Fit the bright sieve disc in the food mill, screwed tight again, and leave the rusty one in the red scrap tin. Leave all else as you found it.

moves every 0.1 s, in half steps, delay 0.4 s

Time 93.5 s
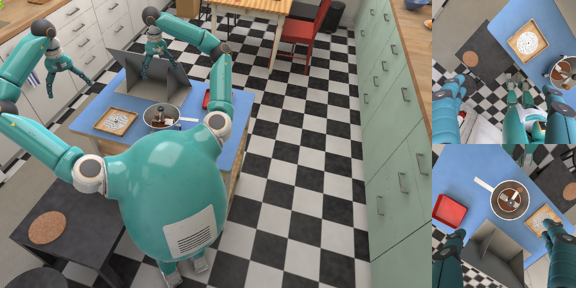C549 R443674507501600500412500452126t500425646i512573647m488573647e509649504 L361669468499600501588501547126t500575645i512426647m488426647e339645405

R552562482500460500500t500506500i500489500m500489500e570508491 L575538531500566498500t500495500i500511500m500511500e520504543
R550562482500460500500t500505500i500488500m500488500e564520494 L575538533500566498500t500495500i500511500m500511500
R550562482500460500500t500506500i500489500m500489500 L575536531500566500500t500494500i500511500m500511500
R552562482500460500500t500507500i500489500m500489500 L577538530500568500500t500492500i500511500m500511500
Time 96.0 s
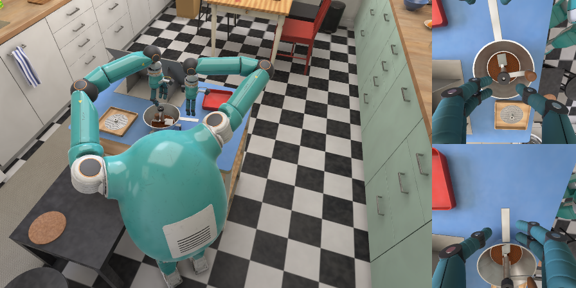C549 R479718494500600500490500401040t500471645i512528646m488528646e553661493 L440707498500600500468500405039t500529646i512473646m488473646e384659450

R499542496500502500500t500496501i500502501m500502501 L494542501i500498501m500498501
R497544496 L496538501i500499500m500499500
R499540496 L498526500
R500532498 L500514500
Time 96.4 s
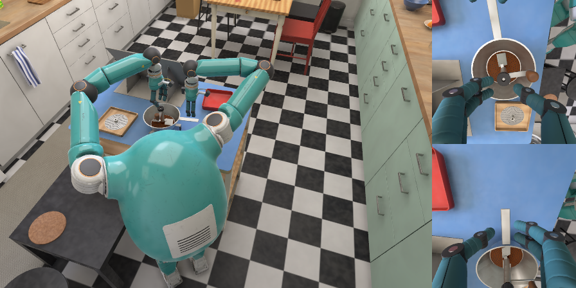C549 R479721494500600500489500401030t500477644i512524646m488524646e553662494 L440710498500600500467500406032t500524644i512475646m488475646e382661450

R500522500
R500512500i500501500m500501500
R500504500 L500500500
hold
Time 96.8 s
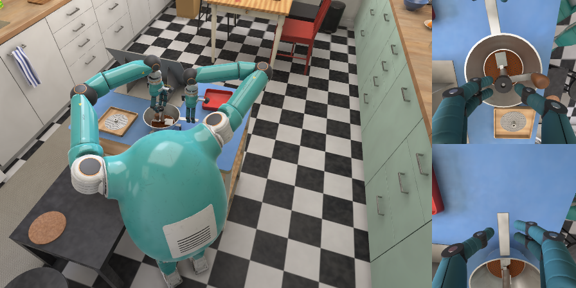C549 R478730493500600500488500401034t500474645i512525647m488525647e553665495 L439718498500600500466500406036t500527645i512474647m488474647e381666451

Rt500504500i500495500m500495500 Lt500497500i500504500m500504500
Rt500511500i500489500m500489500 Lt500496500i500505500m500505500
Rt500508498i500493498m500493498
Rt500502500i500497500m500497500 Lt500496500i500505500m500505500
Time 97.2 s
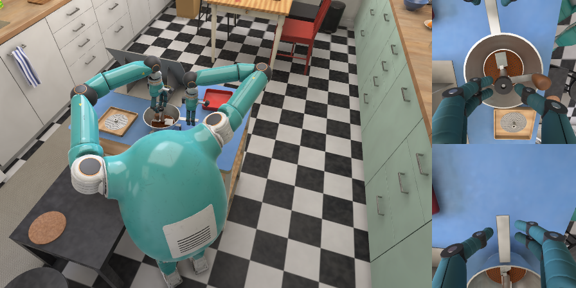C549 R478733493500600500488500401036t500473645i512526647m488526647e552666496 L439718498500600500466500406036t500527645i512474646m488474646e381666451

Rt500503499i500497499m500497499 Lt500496500i500505500m500505500
R500500500t500516494i500488496m500488496 Lt500496500i500505500
Rt500527487i500479492m500479492 Lt500501500i500499500m500505500
Rt500531483i500476489m500476489 Lm500505500
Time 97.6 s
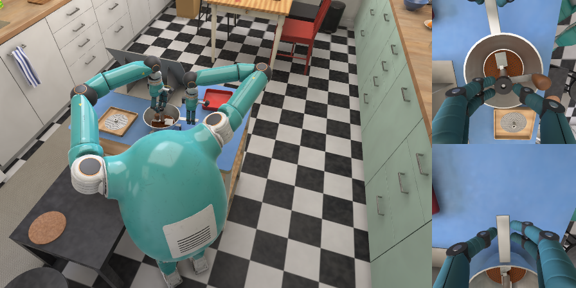C549 R478733493500600500488500401021t500480645i512518646m488518646e552666496 L439718499500600500466500406028t500523645i512478646m488478646e381666451

Lt500499500i500502499m500500499
Lt500487496i500511497m500508497
Lt500479492i500517494m500514494
Lt500483493i500515495m500513495
Lt500481492i500517494m500514494
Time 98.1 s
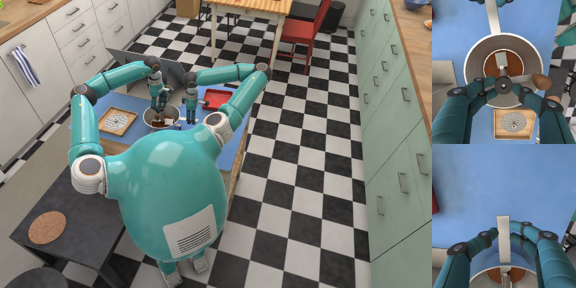C549 R478733493500600500488500401016t500483644i512516646m488516646e552666496 L439718499500600500466500406025t500522645i512479647m488483647e381666451

Lt500478490i500519493m500516494
Lt500477489i500520492m500516493
Lm500516493
Lt500476489i500521492m500516493
L500500500500494500500m500517493
L502500500500452500500t500475488m500518493e499488496
L502500498500406500500t500474487i500522491m500518492
L504500497500384500500t500471485i500525489m500520491
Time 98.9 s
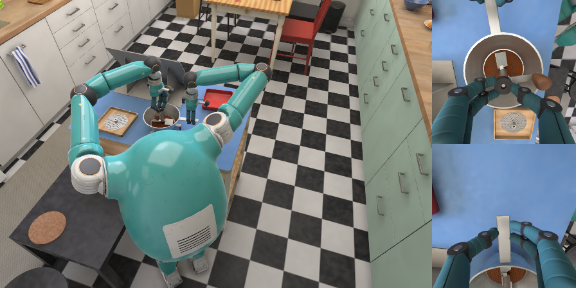C549 R478733493500600500488500401016t500483644i512516646m488516646e552666496 L439719498500600500466500406019t500519645i512481646m488485645e381666451

L506500499500380500500t500469483i500527488
L506498501500380500500
L506500501498380500500
L506500501498380498500t500470484
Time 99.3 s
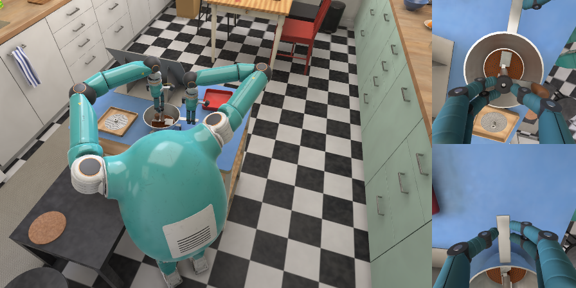C549 R478733493500600500488500401016t500483644i512516646m488516646e553666496 L438719498500600500511500401018t500519645i512481646m488488645e381664450

L504500501500380500500
L503500504500380500500e509476496
L503500506500378500500
L501500506500378500500
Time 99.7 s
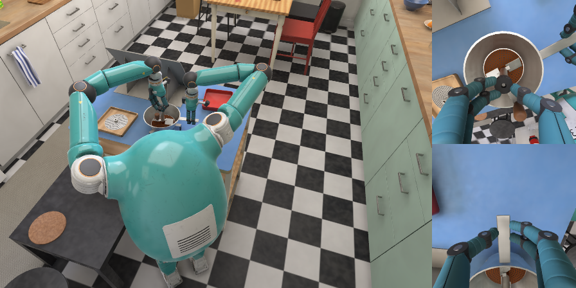C549 R478733493500600500488500401016t500483644i512516646m488516646e553666496 L439719498500600500584500445017t500519644i512481646m488488645e381661450

L499500506498380500500
L499500506498380500500
L497500507500380500500
L495500505500378500500
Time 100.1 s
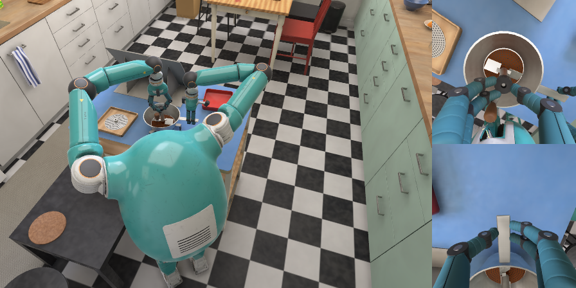C549 R478733493500600500488500401016t500483644i512516646m488515645e552666496 L440719498500600500595500531017t500518644i512481646m488488645e383657449

L493500505498378500500e511474492
L493500503498380500500m500517493
L492500501498380502500
L492500500498380502500
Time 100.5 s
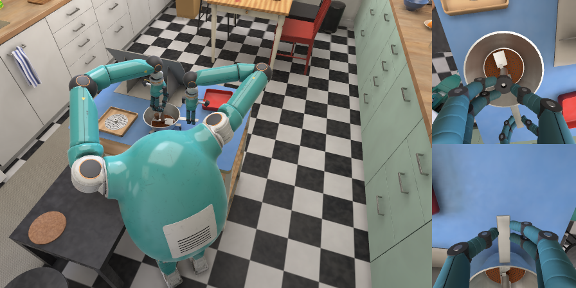C549 R478733493500600500488500401016t500483644i512516646m488516645e552666496 L441718499500600500537500593017t500519644i512481646m488488645e385654448

L492500500498380502500
L493502497498380500500
L493502497498380500500
R502500500 L493502495498380500500i500528487m500517492
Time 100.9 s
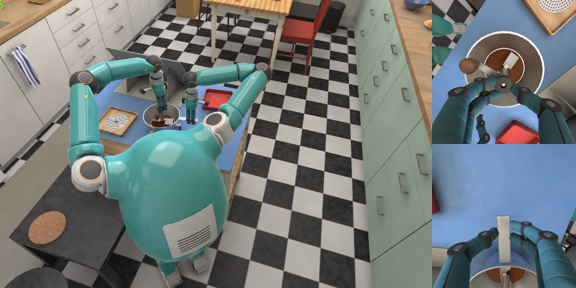C549 R478733493500600500488500401016t500483644i512516646m488516646e552666496 L440718500500600500451500587017t500518644i512481646m488488645e388648447

L495502495498386502500t500477489i500522491m500513494
L497500494498428502500t500492497i500508497m500505498
Lt500501500i500499500m500499500
L499502496500496500500t500502500i500499500m500498500
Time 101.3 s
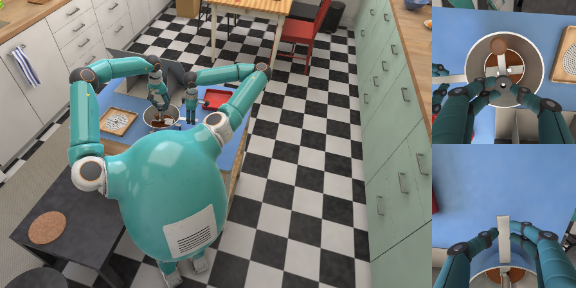C549 R478733493500600500488500401016t500483644i512516646m488516646e552666496 L439718500501600500402501518017t500518644i512480647m488488645e390644445

Lt500503500i500498500m500498500
Lt500504500i500497500m500497500
Lt500506501i500496500m500491501
Lt500503501i500497500m500489501
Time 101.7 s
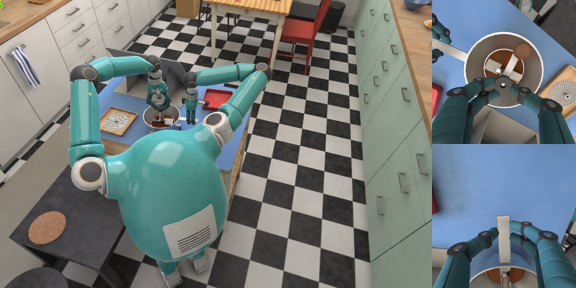C549 R478734493500600500488500401016t500483644i512516646m488516646e552666496 L439718500500600500403500475021t500520645i512478647m488486646e393640444

Li500499500m500489501
Li500501500m500496500
L500500500500508500500t500501500m500501500
L500500500500546500500m500502500
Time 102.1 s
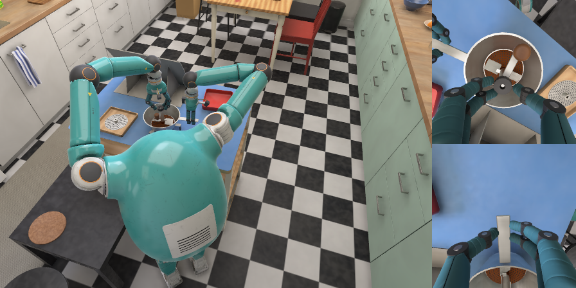C549 R478733493500600500488500401016t500483644i512516646m488516646e552666496 L439718499500600500403500475030t500525645i512475647m488480646e392640443

L502500502500588500500
L502500502500608500500
L502500502502612500500e487520509
L502500500502612500500
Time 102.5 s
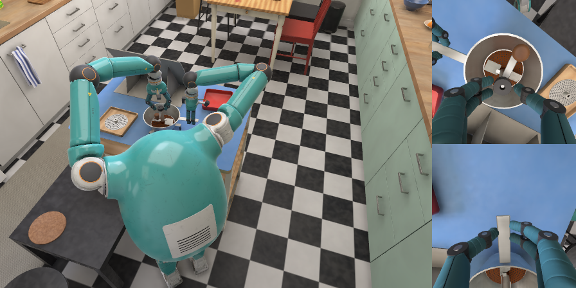C549 R478733493500600500488500401016t500483644i512516646m488516646e552666496 L439719499500600500402500481034t500525645i512475647m488474647e392640444

L504500499500614500500
L504500499500614500500
L504500499502612500500
L502500498502612500500
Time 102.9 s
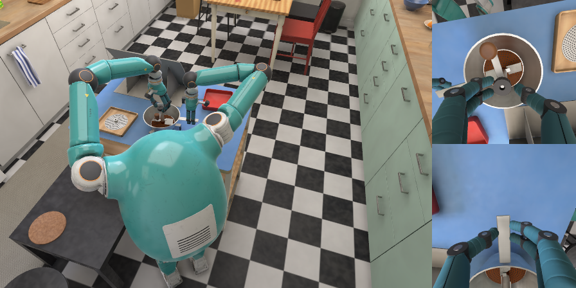C549 R478733493500600500488500401016t500483644i512516646m488516646e552666496 L439718500500600500417500556034t500526645i512475647m488475647e389645445

L502500498502612500500
L502500500502612500500
L502500500500612500500e495518505
L502500498500612500500
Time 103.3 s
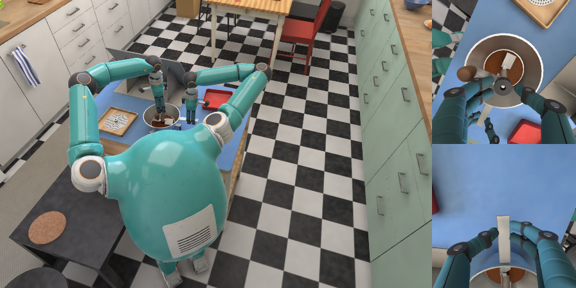C549 R478733493500600500488500401016t500483644i512516646m488516646e552666496 L440718499500600500486500599034t500526645i512475647m488475647e386650447

L500500498502614500500
L500500498502614500500
L500500498500612500500
L502500498500612500500e496512503
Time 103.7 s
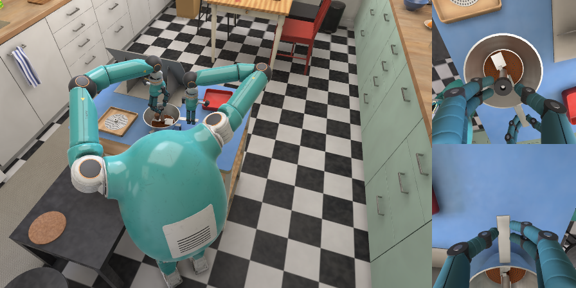C549 R478733493500600500488500401016t500483644i512516646m488516646e552666496 L440718499500600500564500577034t500526645i512475647m488475647e384654449

L500500498500612500500
L500500498502612500500
L500500498502612500500
L498500498500614500500
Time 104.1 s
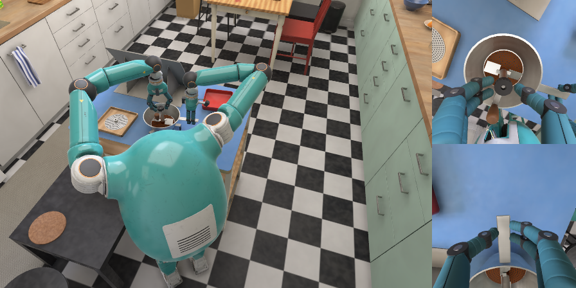C549 R478733493500600500488500401016t500483644i512516646m488516646e552666496 L440718499500600500600500504034t500526645i512475647m488475647e383658450

L500500500500614500500
L500502500500612500500
L500500500502604500500t500496500i500505500m500504500e498506500
L500498500502566500500t500495500i500506500m500505500
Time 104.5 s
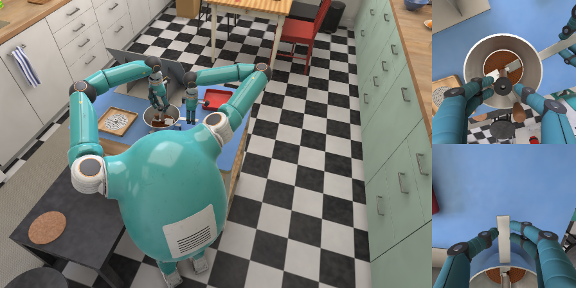C549 R478733493500600500488500401016t500483644i512516646m488516646e553667496 L440718498500600500570500428034t500526645i512475647m488475647e382662450

L500500500500524500500t500495500i500506500m500505500
L500502500t500495500i500506500m500505500
Lt500495500i500501500m500505500
L500500498t500499500i500502499m500501500
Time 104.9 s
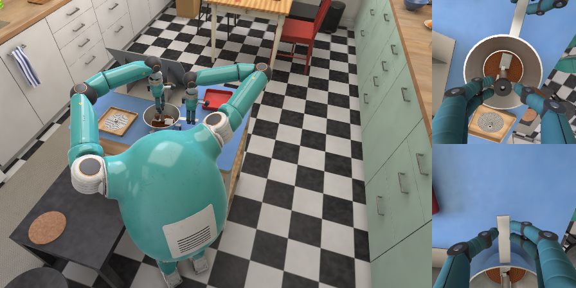C549 R478733493500600500488500401016t500483644i512516646m488516646e552667496 L439718498500600501500501400030t500524645i512477647m488477647e381664451

Lt500488495i500511496m500509497
Lt500477489i500521492m500518493
L500500500500492500500t500477489m500519492
L500500500500454500500i500521492
L502500500498412500500i500520492
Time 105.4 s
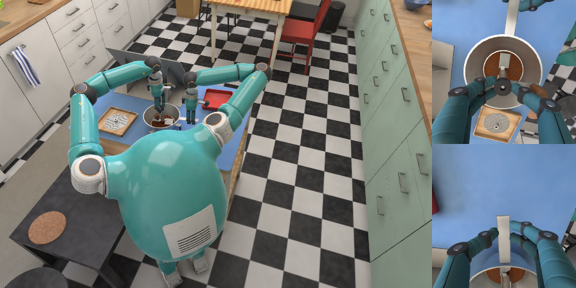C549 R478733493500600500488500401016t500483644i512516646m488516646e552666496 L439718498500600500495500400023t500520646i512480647m488480647e381664451

L502498500498392500500
L502498500500388500500t500475488i500522491m500520492
L500500500500388500500t500472485i500524489m500522490
L500500502498388500500
